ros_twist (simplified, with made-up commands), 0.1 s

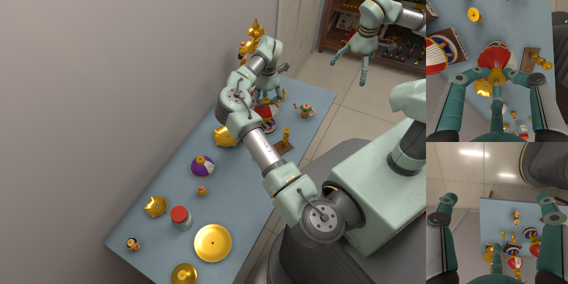R 429 -368 234, 0 0 -100, 0 100 0, 142, tips 0 -82 147, 71 41 147, -71 41 147. L 550 -48 168, 0 0 -100, -86 -51 0, 28, tips 0 21 146, 19 -11 146, -19 -11 146. Base. Camera -74 477 1048, 54 -23 -81, -53 -84 -11

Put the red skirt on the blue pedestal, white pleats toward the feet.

right_twist: {linear: {x: 0.000, y: 0.000, z: 0.000}, angular: {x: 0.00, y: 0.00, z: 0.00}}
right_gripper: {position: 0.142}
right_thumb: {thumb_x: 0.000, thumb_y: 0.000, thumb_z: 0.000}
right_index: {index_x: 0.000, index_y: 0.000, index_z: 0.000}
right_middle: {middle_x: 0.000, middle_y: 0.000, middle_z: 0.000}
left_twist: {linear: {x: 0.000, y: -0.001, z: -0.022}, angular: {x: 0.00, y: 0.00, z: 0.00}}
left_gripper: {position: 0.013}
left_thumb: {thumb_x: 0.000, thumb_y: 0.000, thumb_z: 0.000}
left_index: {index_x: 0.000, index_y: 0.000, index_z: 0.000}
left_middle: {middle_x: 0.000, middle_y: 0.000, middle_z: 0.000}
cmd_vel: {linear: {x: 0.000, y: 0.000}, angular: {z: 0.00}}
